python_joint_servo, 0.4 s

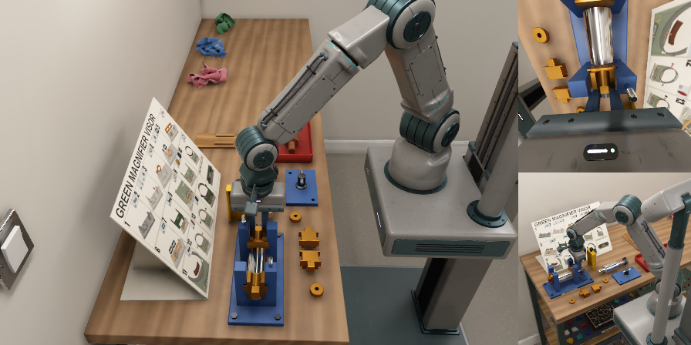R joints -42 27 -14 108 9 46 -67, 474 247 957, 0 0 -100, 100 0 0, 16. Torso joints 526. Base. Camera 432 913 1684, 4 -76 -65, -100 -4 -2
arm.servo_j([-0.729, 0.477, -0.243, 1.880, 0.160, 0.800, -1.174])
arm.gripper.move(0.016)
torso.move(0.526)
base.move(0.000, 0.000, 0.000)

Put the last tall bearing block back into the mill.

arm.servo_j([-0.725, 0.480, -0.240, 1.887, 0.163, 0.788, -1.177])
arm.gripper.move(0.000)
